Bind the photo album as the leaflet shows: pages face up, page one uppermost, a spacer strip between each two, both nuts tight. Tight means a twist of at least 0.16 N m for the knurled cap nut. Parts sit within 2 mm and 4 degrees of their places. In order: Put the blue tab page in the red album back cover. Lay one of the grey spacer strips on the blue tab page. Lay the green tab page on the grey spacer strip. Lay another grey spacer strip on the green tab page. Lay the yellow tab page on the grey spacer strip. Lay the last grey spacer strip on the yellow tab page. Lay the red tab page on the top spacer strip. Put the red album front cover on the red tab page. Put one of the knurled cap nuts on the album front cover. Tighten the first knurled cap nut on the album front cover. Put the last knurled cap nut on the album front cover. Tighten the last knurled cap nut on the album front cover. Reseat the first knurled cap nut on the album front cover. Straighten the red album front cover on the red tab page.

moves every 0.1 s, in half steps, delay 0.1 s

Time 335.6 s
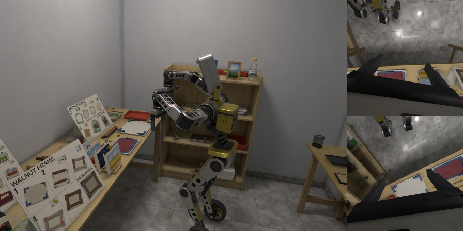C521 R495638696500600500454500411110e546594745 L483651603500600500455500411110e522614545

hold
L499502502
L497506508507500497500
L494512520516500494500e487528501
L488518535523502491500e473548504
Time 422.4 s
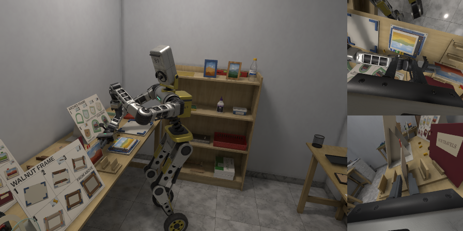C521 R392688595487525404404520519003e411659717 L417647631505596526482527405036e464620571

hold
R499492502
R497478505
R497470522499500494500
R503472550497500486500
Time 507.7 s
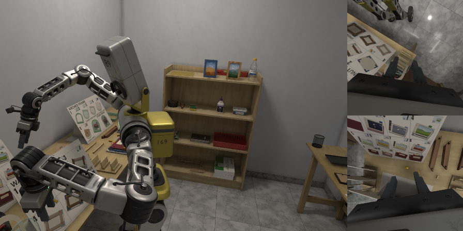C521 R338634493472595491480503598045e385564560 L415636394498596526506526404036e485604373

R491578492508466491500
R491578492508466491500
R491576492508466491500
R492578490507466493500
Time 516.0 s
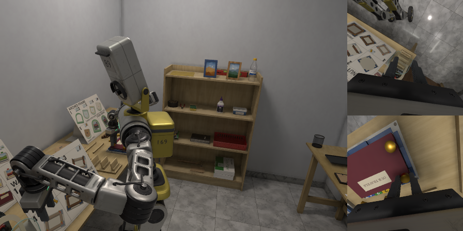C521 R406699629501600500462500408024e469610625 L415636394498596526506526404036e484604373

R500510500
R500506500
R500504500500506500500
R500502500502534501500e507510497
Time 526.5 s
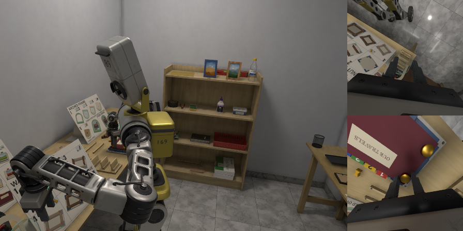C521 R406702629500600500568500426031e474624620 L415636394498596526506526404036e484604373

R500500500500392500500
R498500499500392500500e492476509
R500500500500392500500
R500500500500392500500e494482506
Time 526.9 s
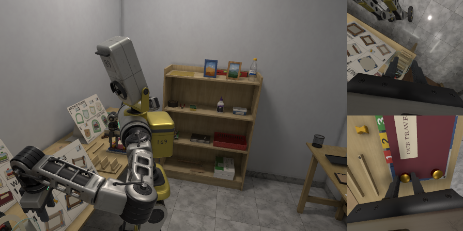C521 R406702629500600500600500500031e472618623 L415636394498596526506526404036e484604373

R500500500500392500500
R500500500498392499500e491482506
R500500500498392499500
R500500500500394500500e492484504
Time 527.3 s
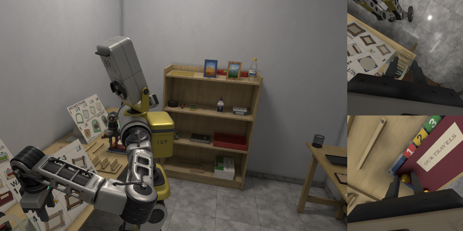C521 R406702629501600500567500574031e470614624 L415636394498596526506526404036e484604373

R500500500500392500500
R500498500500392500500e493488503
R500500500500392500500
R500500500500392500500e493488503
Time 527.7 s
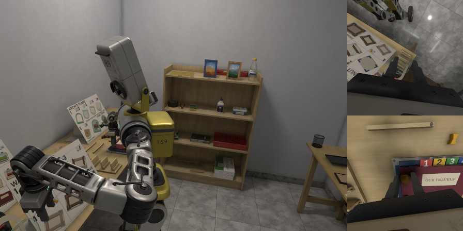C521 R406701629501600500491500600031e468610625 L415636394498596526506526404036e485604373

R500500500500392500500
R500500500498392499500e491488503
R500500500498392499500
R500500500500392500500e496488502
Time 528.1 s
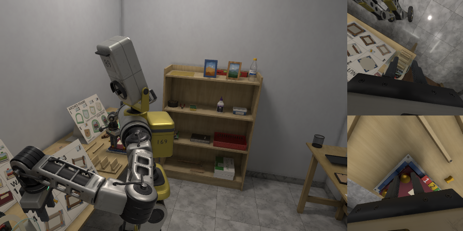C521 R406702629501600500420500561031e466607626 L415636394498596526506526404036e485604373

R500500500500392500500
R500500500500392500500e493490503
R500500500498392499500e497494501
R500500500498392499500
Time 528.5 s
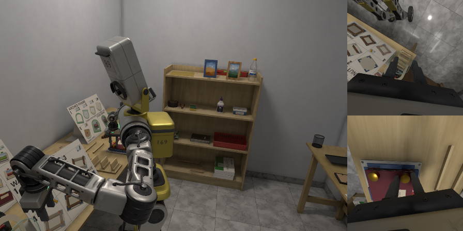C521 R406702629500600501400500492031e465604626 L415636394498596526506526404036e484604373

R501500503500394500500e494492501
R500500500500404500500
R500500500500420500500
R500500500500452500500e497498501
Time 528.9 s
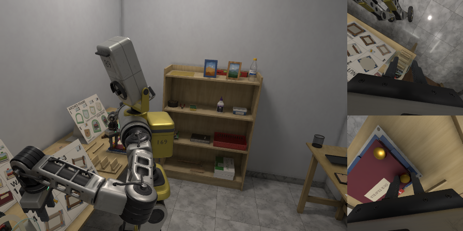C521 R406702629500600500435500424031e463603627 L415636394498596526506526404036e484604373

hold
hold
hold
R500500500500534500469
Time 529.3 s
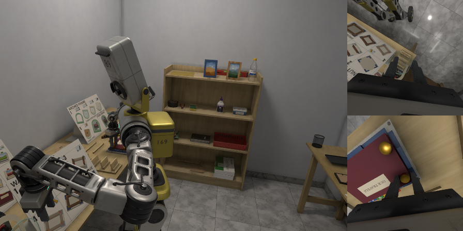C521 R406702629500600500453500412031e463602627 L415636394498596526506526404036e484604373

R500500500500572500500e503506499
R500500500500592500500
R500500500500602500500e508512498
R500500500500608500500
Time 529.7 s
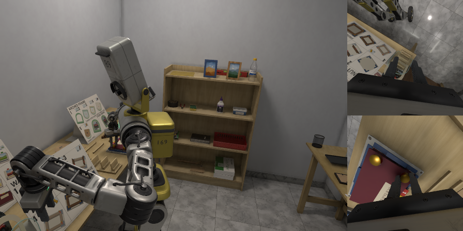C521 R406702629501600500414501450024e463603627 L415636394498596526506526404036e484604373

R500500500500608500500e508512498 Le500500500
R500500500500608500500
R500500500502608501500e508512498 Le500498500
R500500500502608501500
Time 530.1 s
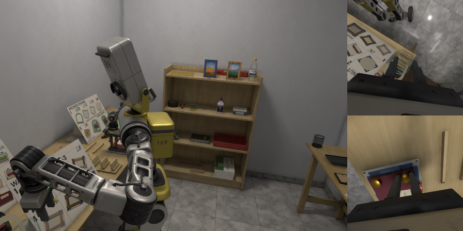C521 R406702629501600500405501530024e465605626 L415636394498596526506526404036e484604373

R500500500500608500500e507512497
R500500500500610500500e512516496
R500500500500610500500
R500500500502608501500e509512497
